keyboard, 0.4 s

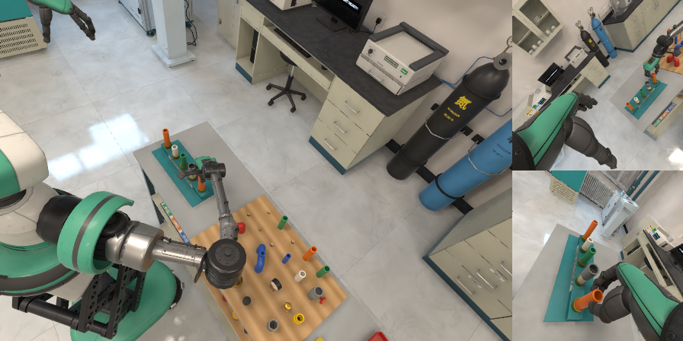R -77 972 617, -4 100 1, -30 -2 95, 17, tips 15 28 124, 23 60 126, 6 61 125, -10 43 56, -22 42 51. L -474 546 796, 0 100 0, -92 0 -38, 96, tips 15 12 123, 21 -106 124, 4 -106 125, -13 -107 122, -28 -104 102. Base. Camera 1111, 12 82 56, 99 -15 0

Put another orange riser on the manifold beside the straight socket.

R> a1 r1 thumb -2 -12 3 index 1 8 2 middle 0 5 2
